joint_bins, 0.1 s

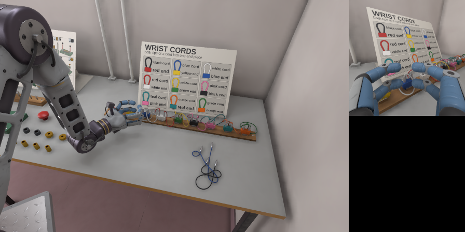R joints -49 42 135 30 -85 85, 799 361 84, 95 32 -4, 32 -95 5, 19, tips 19 -18 131, 18 17 131, -18 17 130, -18 -17 131. Torso joints 299. Camera 601 -259 622, 38 63 -67, 87 -49 3

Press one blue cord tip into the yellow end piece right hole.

132 117 129 126 145 102 38 128 128 128 128 128 128 128 128 128 128 128 128 128
